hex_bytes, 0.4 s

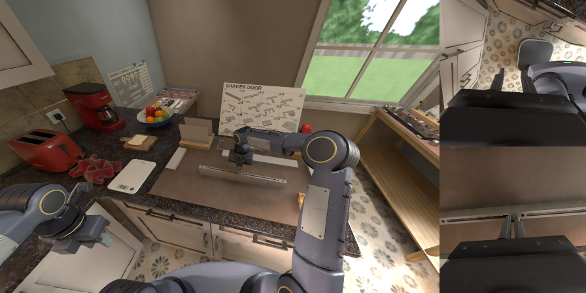R 100 590 492, 0 100 1, 98 0 -22, 6. L -337 473 132, 0 100 0, 100 0 4, 36. Base. Head -2 41. Camera 1599, 0 66 75, 100 0 0

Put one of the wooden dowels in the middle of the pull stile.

7FB7FB84B800800800CE2800802800800800800AC6800800800800800
